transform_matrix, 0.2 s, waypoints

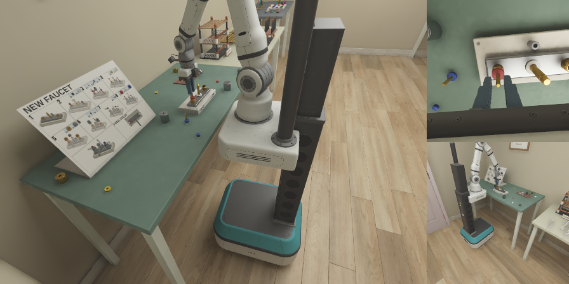R 387 -98 969, 1 0 -100, -8 -100 0, 19. Base. Camera -61 795 1457, 29 -71 -64, -95 -31 -8
matrix: 0.997 -0.081 0.011 0.387 -0.081 -0.997 -0.001 -0.098 0.011 0.000 -1.000 0.969; gripper: 0.019
base: 0.000 0.000 0.000

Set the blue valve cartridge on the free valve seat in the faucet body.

matrix: 0.997 -0.081 0.011 0.385 -0.081 -0.997 -0.001 -0.091 0.011 0.000 -1.000 1.002; gripper: 0.022
